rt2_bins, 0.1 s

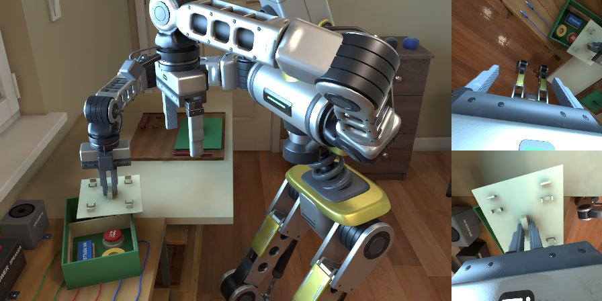R 476 -165 115, 4 -1 -100, -97 23 -4, 11. L 382 132 368, 0 0 -100, 0 -100 0, 110. Base. Camera 612 793 698, -38 -80 -46, -90 43 -2

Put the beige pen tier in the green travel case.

0 137 145 127 127 128 130 254 128 128 128 128 128 128 0 128 128 128
